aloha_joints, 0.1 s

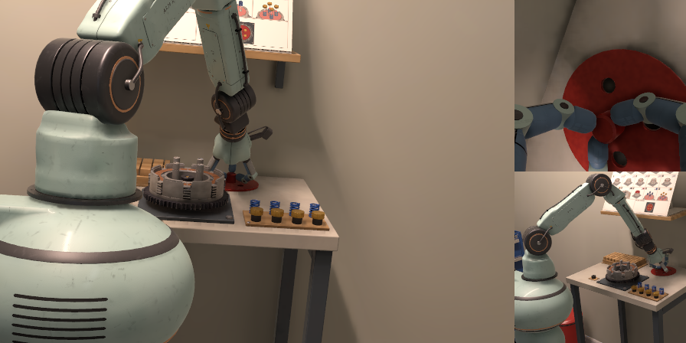R joints 28 46 100 111 14 53, 589 -263 19, 58 -8 -81, -81 10 -58, 19, tips 0 -13 130, 18 8 132, -18 8 132. Torso joints 311. Base. Camera -1035 -135 431, 97 -11 -24, -9 -99 9
[0.484, 0.811, 1.744, 1.938, 0.248, 0.924, 0.14, 0.000, -0.013, 0.130, 0.018, 0.008, 0.132, -0.018, 0.008, 0.132, 0.311, 0.000, 0.000, 0.000]

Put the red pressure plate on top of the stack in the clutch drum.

[0.484, 0.809, 1.746, 1.938, 0.248, 0.923, 0.03, 0.000, -0.009, 0.127, 0.005, 0.002, 0.123, -0.004, 0.003, 0.123, 0.311, 0.000, 0.000, 0.000]
